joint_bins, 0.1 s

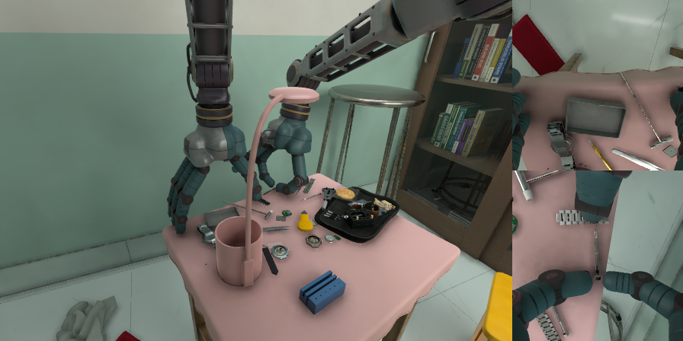R joints 18 103 40 21 -54 63 -21, 872 -168 4, -3 22 -97, 93 37 6, 12, tips 0 -21 207, 37 155 215, 0 19 210, -37 164 206. L joints -13 91 -20 53 0 39 111, 818 29 28, 2 1 -100, 14 -99 -1, 202, tips 0 120 232, 37 -117 235, 0 -117 234, -37 -117 234. Torso joints 68. Camera 225 159 444, 82 -33 -46, -37 -93 1

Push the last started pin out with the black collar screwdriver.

128 128 128 129 128 128 129 14 128 129 129 128 130 125 128 127 128 128 128 128 128 128 128 128 128 128 128 244 128 128 128 128 128 128 128 128 128 128 128 128 128
